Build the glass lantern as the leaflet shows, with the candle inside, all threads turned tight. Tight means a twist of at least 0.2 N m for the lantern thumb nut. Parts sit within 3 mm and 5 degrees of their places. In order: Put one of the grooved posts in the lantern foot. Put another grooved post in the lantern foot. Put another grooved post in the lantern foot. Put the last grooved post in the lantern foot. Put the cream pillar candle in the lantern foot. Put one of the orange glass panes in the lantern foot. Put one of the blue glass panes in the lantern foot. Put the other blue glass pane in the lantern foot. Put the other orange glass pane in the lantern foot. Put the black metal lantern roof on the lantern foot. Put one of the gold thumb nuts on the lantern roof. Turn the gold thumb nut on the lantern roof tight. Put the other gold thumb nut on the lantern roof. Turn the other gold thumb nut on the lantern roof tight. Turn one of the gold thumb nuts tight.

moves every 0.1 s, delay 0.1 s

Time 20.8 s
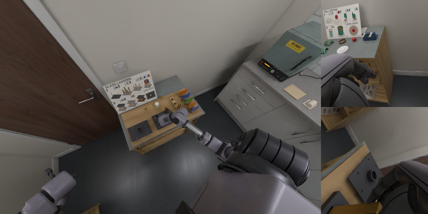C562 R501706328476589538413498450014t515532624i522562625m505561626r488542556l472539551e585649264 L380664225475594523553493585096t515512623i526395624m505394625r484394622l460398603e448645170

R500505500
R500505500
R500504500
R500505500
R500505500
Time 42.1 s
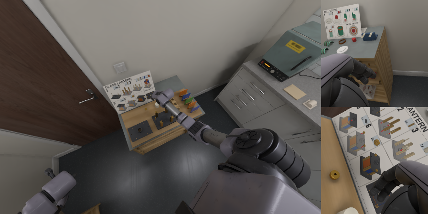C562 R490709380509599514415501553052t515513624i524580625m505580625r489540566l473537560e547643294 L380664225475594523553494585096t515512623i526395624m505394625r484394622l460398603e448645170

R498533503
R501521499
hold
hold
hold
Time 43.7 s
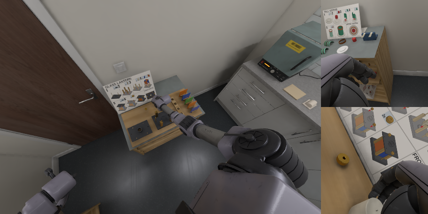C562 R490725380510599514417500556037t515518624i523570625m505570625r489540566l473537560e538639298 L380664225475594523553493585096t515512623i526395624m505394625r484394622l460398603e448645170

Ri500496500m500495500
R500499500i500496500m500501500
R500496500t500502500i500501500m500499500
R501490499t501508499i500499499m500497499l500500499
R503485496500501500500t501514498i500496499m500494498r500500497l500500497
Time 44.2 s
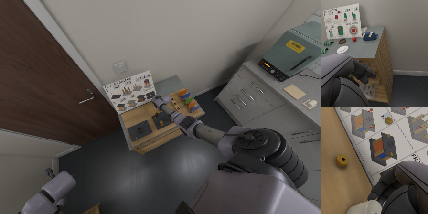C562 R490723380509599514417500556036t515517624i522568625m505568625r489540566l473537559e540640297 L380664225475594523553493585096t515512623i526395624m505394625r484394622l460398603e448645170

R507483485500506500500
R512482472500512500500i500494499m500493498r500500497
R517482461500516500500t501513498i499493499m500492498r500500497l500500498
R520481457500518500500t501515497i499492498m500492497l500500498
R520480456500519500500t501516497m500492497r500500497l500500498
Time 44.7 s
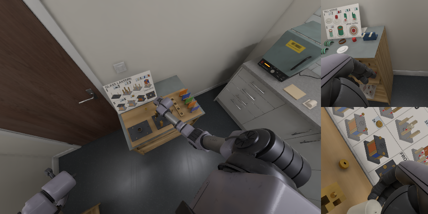C562 R497713365512598512430500572033t515519624i522567625m505567625r489540561l473537556e553650278 L380664225475594523553493585096t515512623i526395624m505394625r484394622l460398603e447645170

R520480456500519500500m500492497r500500497l500500498
R518484460499517499500l500501498
R515490466499515499500r500501497l500501498
R510501478500510500500
R505510488500505500500
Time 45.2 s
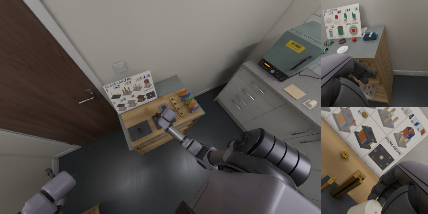C562 R505707346515599508453500589033t515519624i522567625m505567625r488541557l473538553e560653257 L380664225475594523553493585096t515512623i526395624m505394625r484394622l460398603e448645170

R502509496r500501499l500501499
hold
hold
Rr500501499l500501499
R499502500500500499500
R499510501502501498500
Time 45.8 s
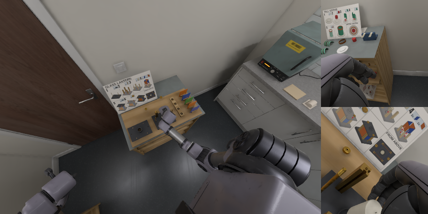C562 R506709345516598508455500589033t515519624i522567625m505567625r488543555l472540551e560653256 L380664225475594523553493585096t515512623i526395624m505394625r484394622l460398603e448645170

R498518501504501497500
R499520500503500497500
R499517500
R500509501
hold
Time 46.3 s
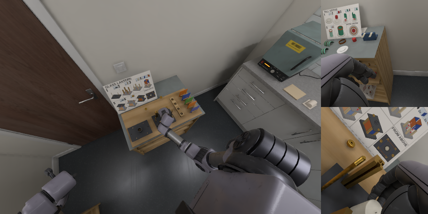C562 R506717346519597512455498589033t515519624i522567625m505567625r488543555l472540551e557653257 L380664225475594523553493585096t515512623i526395624m505394625r484394622l460398603e448645170

R501500500
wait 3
R500500500
R500501500501501501500
R500502500
R500503499
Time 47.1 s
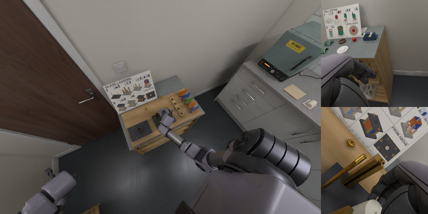C562 R506718346519597512456497590033t515519624i522567625m505567625r488543555l472540551e557653257 L380664225475594523553493585096t515512623i526395624m505394625r484394622l460398603e448645170

R499504500
R500505500
R500503500
hold
R500501500
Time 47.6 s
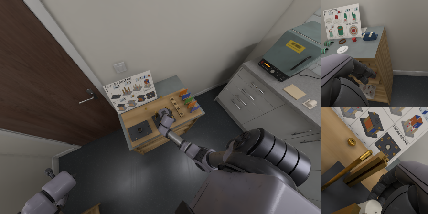C562 R506720346519597512456497590033t515519624i522567625m505567625r488543555l472540551e557653257 L380664225475594523553493585096t515512623i526395624m505394625r484394622l460398603e448645170

hold
R500500500
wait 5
Rt501513498i500495499m500494498
Rt500505499i500498499m500498499
Rt500499500i500501500m500501500
hold
Rt500499500i500501500m500501500
Ri500501500m500501500
Rt500498500i500503500m500503500
Rt500496500i501506500m500506500r500499503l500499502
Ri501506500m500507500r500498506l500499504
Rt501499500r500498508l500499504
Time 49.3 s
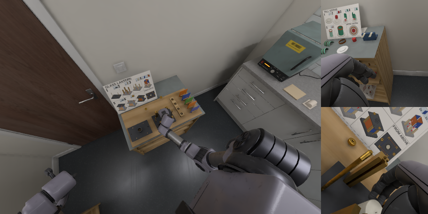C562 R506720346519597512456497590045t514514624i523574625m505574625r488542558l472539553e557653257 L380664225475594523553493585096t515512623i526395624m505394625r484394622l460398603e448645170

Rt501502500i500502500r500498506l500499505
Rt501503500i500501500r500499505l500499504
R500499501t500503500l500499504
R500491501
R500480500
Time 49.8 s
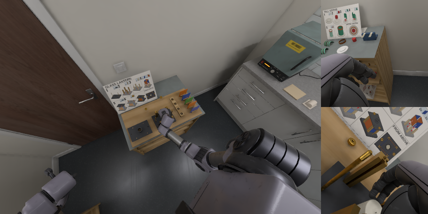C562 R506718346518597512456497590045t515517624i523576625m505577625r489540566l473538559e557653257 L380664225475594523553493585096t515512623i526395624m505394625r484394622l460398603e448645170

R501467501
R503459505
R508459519500500499500
R515466532
R520480543500500498500
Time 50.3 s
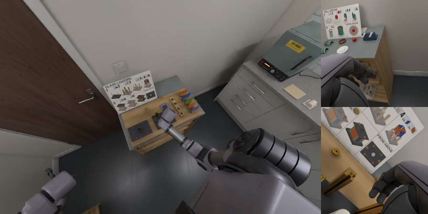C562 R509700353519597513456497590044t515517624i523576625m505577625r489540566l473538559e561653262 L380664225475594523553493585096t515512623i526395624m505394625r484394622l460398603e448645170

R525493549
R528502550500500498500
R531504549
R533504546500500499500
R536504543501500498500
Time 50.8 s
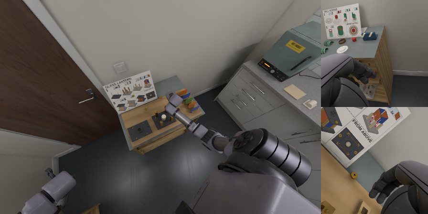C562 R524699379522597512456499590044t515517624i523576625m505577625r489540566l473538559e571647285 L380664225475594523553493585096t515512623i526395624m505394625r484394622l460398603e448645170

R538504543
R538505541501500499500
R539505540500500498500
R540504541
R537504540501500499500
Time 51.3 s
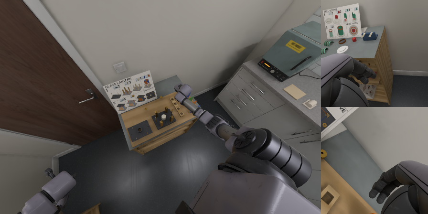C562 R545702401525596512456500590044t515517624i523576625m505577625r489540566l473538559e576639301 L380664225475594523553493585096t515512623i526395624m505394625r484394622l460398603e448645170

R534505536501500499500
R525512526
R515518516501500499500
R505515505
R500507500500500499500
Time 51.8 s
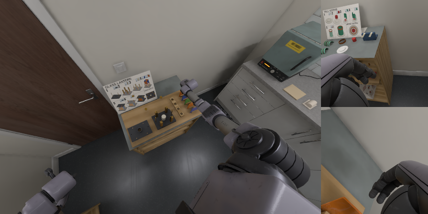C562 R557707413526596513456500590044t515517624i523576625m505577625r489540566l473538559e569633311 L380664225475594523553493585096t515512623i526395624m505394625r484394622l460398603e448645170

hold
hold
hold
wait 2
R499500499
hold
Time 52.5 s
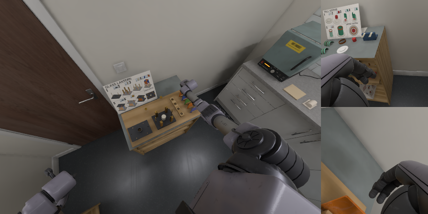C562 R557708413526596513456500590044t515517624i523576625m505577625r489540566l473538559e569633311 L380664225475594523553493585096t515512623i526395624m505394625r484394622l460398603e448645170

hold
hold
R500507499t500503500i500497500m500497500
R499513499t500505500i500496500m500495500
R499515499i500496500m500495500
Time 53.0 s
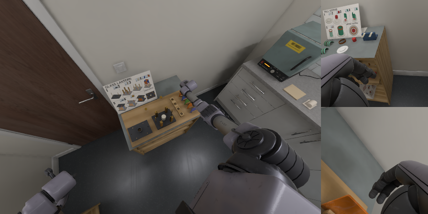C562 R556711413526596512456500590040t515519624i523574625m505574625r489540566l473538559e566633312 L380664225475594523553493585096t515512623i526395624m505394625r484394622l460398603e448645170

R500513500t500504500i500496500m500495500
R500507500t500504500i500496500m500495500
R499502500500499500500i500496500m500495500
Rt500504500i500496500m500495500
Rt500504500i500496500m500495500
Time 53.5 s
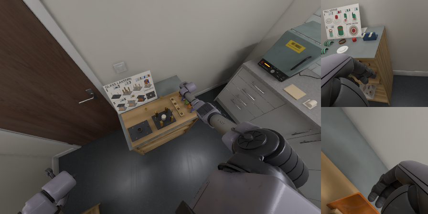C562 R556714413526596513455500589027t515525624i522568625m505567625r489540566l473538559e562631313 L380664225475594523553493585096t515512623i526395624m505394625r484394622l460398603e448645170

Rt500504500i500496500m500495500
Rt500504500i500496500m500495500
Rt500504500i500496500m500495500
Rt500504500i500496500m500494500
Rt500504500i500496500m500494500
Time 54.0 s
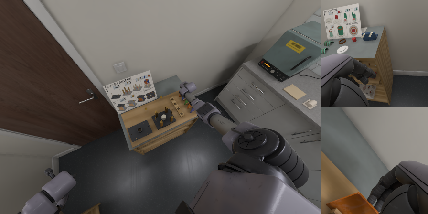C562 R556714413526596513455500589015t515531624i522562625m505559626r489540566l473538559e562631313 L380664225475594523553493585096t515512623i526395624m505394625r484394622l460398603e448645170

Rt500504500i500496500m500494500
Rt500505500i500495500m500494500
Rt500505500i500495500
Rt500505500i500495500
Rt499500500i500495500
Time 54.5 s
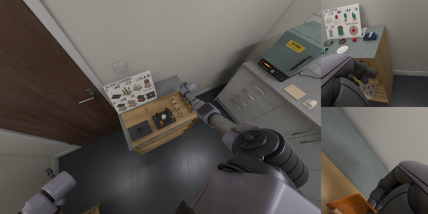C562 R556714413526596513455500589002t515536625i521555625m505552626r489540566l473538559e562631313 L380664225475594523553493585096t515512623i526395624m505394625r484394622l460398603e448645170

R500499500t500502500i500499500m500498499
R500497500t501510496i500497498m500493496r500500499l500500499
R501490500t502520492i499493496m500490494r500500497l500500497
R501481500t503524489i499490495m500487492
R500468500t503522491m500487493r500500497
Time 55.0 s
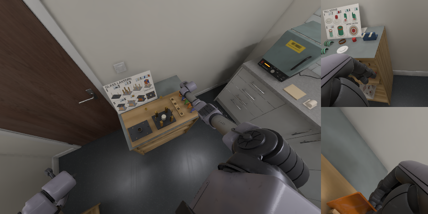C562 R556710413526596513455500589000t515539624i521552624m505551625r489540563l473538557e568633311 L380664225475594523553493585096t515512623i526395624m505394625r484394622l460398603e448645170

R497459498r500500497l500500498
R488458488l500500498
R477464477500499500500m500489494r500500497l500500498
R468476467r500501497l500500498
R462484462501499500500
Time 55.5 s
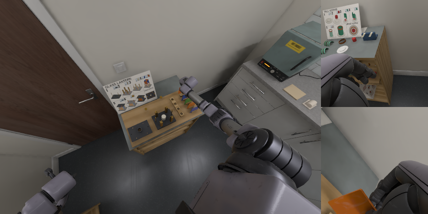C562 R548691404527595514454500589000t515539624i521553624m505550625r489540559l473538554e582635303 L380664225475594523553493585096t515512623i526395624m505394625r484394622l460398603e447645170

R461489461r500501498l500501498
R460490460500499501500
R459489460500498501500r500501498l500501498
R459490459500498500500
R459490460
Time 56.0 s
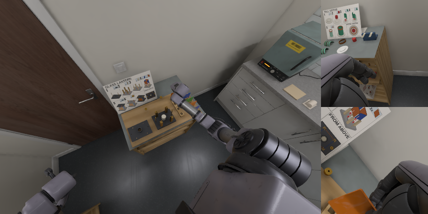C562 R527685383526595516452498588000t515539624i521553624m505550625r488542556l473539552e576645289 L380664225475594523553493585096t515512623i526395624m505394625r484394622l460398603e448645170

R459489460500499500500t502521491r500501500l500501499
R459489460500498500500
R461490461500498500500
R465492466
R469495470500499500500
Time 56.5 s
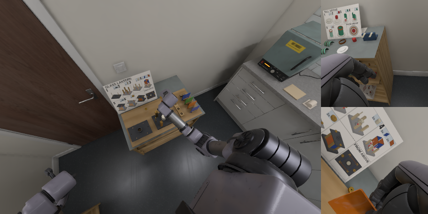C562 R506679362525595518450497587000t515539624i521553624m505550625r488543556l472540551e556652271 L380664225475594523553494585096t515512623i526395624m505394625r484394622l460398603e448645171

R479504479
R490512490
R497511497500500500500
hold
hold
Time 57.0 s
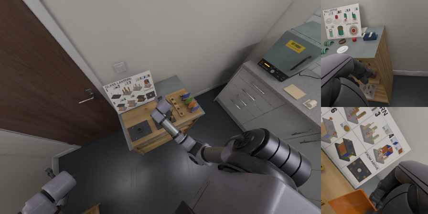C562 R500683356525595518450497586000t515539624i521553624m505550625r488543556l472540551e550652264 L380664225475594523553493585096t515512623i526395624m505394625r484394622l460398603e448645170

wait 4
R501500501
hold
hold
hold
R500501499500497500500
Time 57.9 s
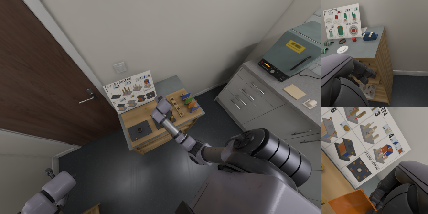C562 R501683356525595518449497586000t515539624i521553624m505550625r488543556l472540551e550652265 L380664225475594523553493585096t515512623i526395624m505394625r484394622l460398603e448645170

R500503499499494500500
R500504499499494500500
R499503500499495500500
R499502500499496500500
R500500500
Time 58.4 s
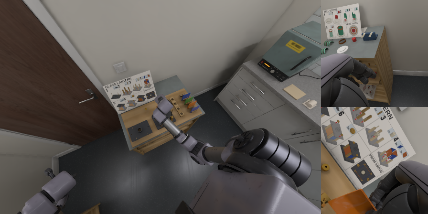C562 R500684356524595519442498582000t515539624i521553624m505550625r488543556l472540551e552652265 L380664225475594523553493585096t515512623i526395624m505394625r484394622l460398603e448645170

hold
hold
hold
R500501500
R501503500500501500500
R501504500
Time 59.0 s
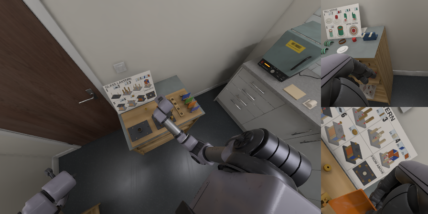C562 R501685356524595519442499581000t515539624i521553624m505550625r488543556l472540551e553652265 L380664225475594523553493585096t515512623i526395624m505394625r484394622l460398603e448645170

R500504500
R500504500
R500504500
R500504500
R500504500
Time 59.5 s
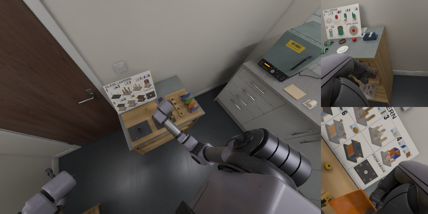C562 R501687356524595519442498581000t515539624i521553624m505550625r488543556l472540551e553652265 L380664225475594523553493585096t515512623i526395624m505394625r484394622l460398603e448645170

R500505500
R500504500
R500502500
hold
hold
R500511500
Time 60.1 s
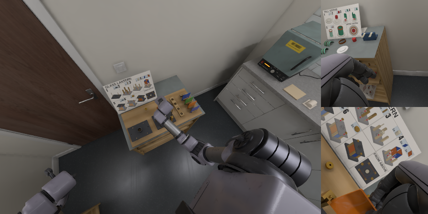C562 R501689356524595519442498581000t515539624i521553624m505550625r488543556l472540551e553652265 L380664225475594523553493585096t515512623i526395624m505394625r484394622l460398603e448645170

R500522500
R500531500
R500533500
R500532500
R500526500
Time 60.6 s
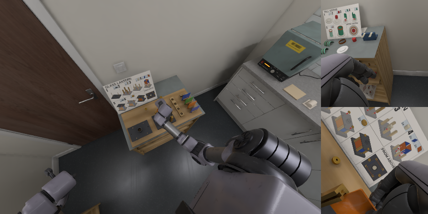C562 R501702356524595518442499581000t515539624i521553624m505550625r488543556l472540551e553652265 L380664225475594523553493585096t515512623i526395624m505394625r484394622l460398603e448645170

R500518500
R500512500
R500506500
hold
hold
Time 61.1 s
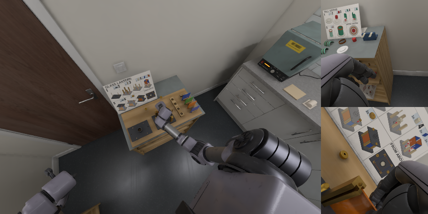C562 R500709356524595519442498581000t515539624i521553624m505550625r488543556l472540551e553652265 L380664225475594523553493585096t515512623i526395624m505394625r484394622l460398603e448645170

Rt501516494i499492497m500491495
Rt500505498i500497499m500497498
Rt500499500i500501500m500501500
hold
Ri500501500m500501500
Rt500499500i500501500m500501500
Rt500497500i500503500m500503500
Rt500493500i501508500m500509500r500499503l500499502
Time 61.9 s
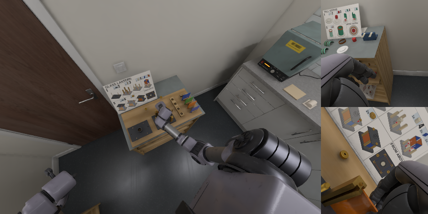C562 R501710356524595519442498581002t515537624i521555625m505552625r488543556l472540551e553652265 L380664225475594523553493585096t515512623i526395624m505394625r484394622l460398603e448645170

Rt500492500i501509500m500511500r500498506l501498505
Rt500495501i501506501r500497507l501498507
Ri500503501r500499506
Rr500500504l500500504
Rt500501500
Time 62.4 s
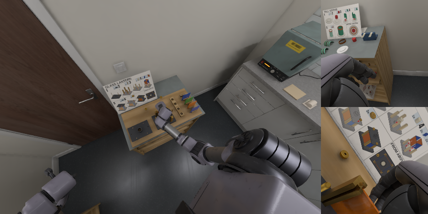C562 R501710356524595519442499581019t515529625i522564625m505564625r489540564l473538558e553652265 L380664225475594523553493585096t515512623i526395624m505394625r484394622l460398603e448645170

hold
R500498500
R500489500r500499501
R503478501
R515471505500501500500
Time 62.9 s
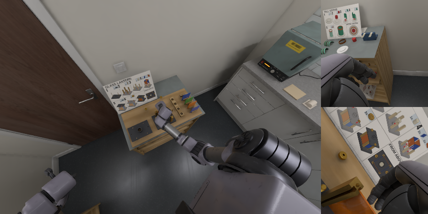C562 R501705356524595519442498581019t515530625i522564625m505564625r489540566l473538559e554652265 L380664225475594523553493585096t515512623i526395624m505394625r484394622l460398603e448645170

R529471510500502499500
R544484515501503498500
R554497518501504497500
R560505515501504496500
R560505511501504497500
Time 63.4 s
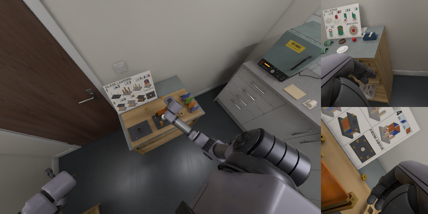C562 R525698364528594519447499585019t515530625i522564625m505564625r489540566l473538559e575650271 L380664225475594523553493585096t515512623i526395624m505394625r484394622l460398603e447645170

R561506505501504497500
R562506502502504497500
R562507500502504497500
R562506499501504497500
R560506499501503497500
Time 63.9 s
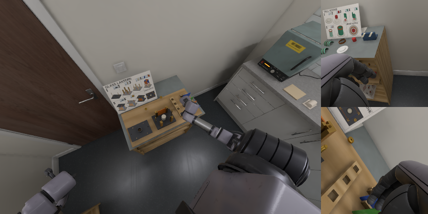C562 R558701365534592519453500588019t515530625i522564625m505564625r489540566l473538559e605637275 L380664225475594523553493585096t515512623i526395624m505394625r484394622l460398603e447645170

R554507499501503497500
R540514499
R523519499500502499500
R510514499
hold
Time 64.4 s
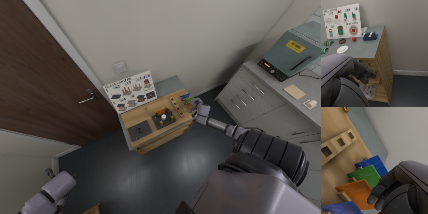C562 R576708364538591518456500590019t515530625i522564625m505564625r489540566l473538559e615630275 L380664225475594523553493585096t515512623i526395624m505394625r484394622l460398603e447645170

R501500501
hold
R500502500t500503500i500498500m500498500
R499507500t500506500i499495500m500495500
R499513500500499500500i499494500m500495500
